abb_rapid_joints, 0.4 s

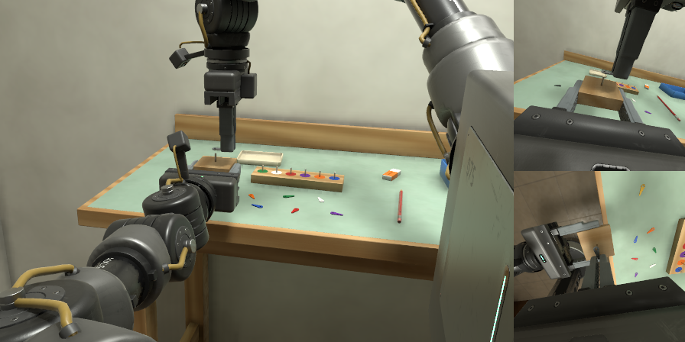R joints -27 137 31 112 -68 36 -43, 444 -406 978, -2 0 -100, 11 -99 0, 5. L joints 75 -19 -96 69 7 -3 -103, 465 -405 931, 10 -99 0, -99 -10 0, 59. Torso joints 571. Camera 204 319 1193, 24 -92 -32, -96 -26 3
T_ROB_R: MoveAbsJ [-26.5,137.3,31.4,112.4,-68.5,36.4,-43.0], vmax, fine, tool0;
T_ROB_R: g_MoveTo 4.5;
T_ROB_L: MoveAbsJ [74.8,-18.8,-96.1,68.7,7.1,-3.3,-103.0], vmax, fine, tool0;
T_ROB_L: g_MoveTo 59.1;
Set_torso [571.5];

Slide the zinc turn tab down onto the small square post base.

T_ROB_R: MoveAbsJ [-26.6,137.0,31.3,112.7,-68.3,36.1,-42.9], vmax, fine, tool0;
T_ROB_R: g_MoveTo 5.4;
T_ROB_L: g_MoveTo 47.0;
